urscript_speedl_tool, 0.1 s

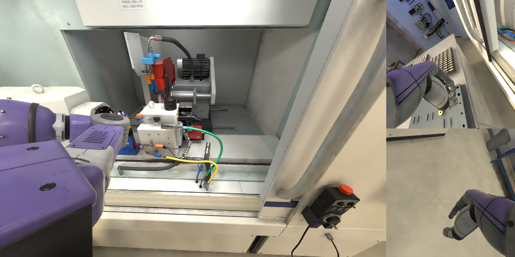R 330 817 -271, -32 88 -36, 90 39 16, 13, tips 14 27 125, 15 67 125, 6 43 74, -10 40 66. L -572 294 161, 0 100 -1, 98 0 21, 13, tips 16 -32 124, 24 -59 125, 6 -59 125, -10 -43 55. Base. Head 37 31. Camera 1456, 0 52 85, 100 0 0

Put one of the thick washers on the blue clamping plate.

speedl(in_tool([0.000, 0.000, 0.000, 0.00, 0.00, 0.00]), a=5) # right
rq_move(221) # right
set_thumb([0.000, 0.000, 0.000]) # right
set_index([0.000, 0.000, 0.000]) # right
set_middle([0.000, 0.000, 0.000]) # right
set_ring([0.000, 0.000, 0.000]) # right
speedl(in_tool([0.215, 0.120, -0.044, 0.01, 0.00, 0.60]), a=5) # left
rq_move(255) # left
set_thumb([0.000, 0.000, 0.000]) # left
set_index([0.000, 0.000, 0.000]) # left
set_middle([0.000, 0.000, 0.000]) # left
set_ring([0.000, 0.000, 0.000]) # left
set_base([0.000, 0.000, 0.00])
set_head([0.00, 0.00])
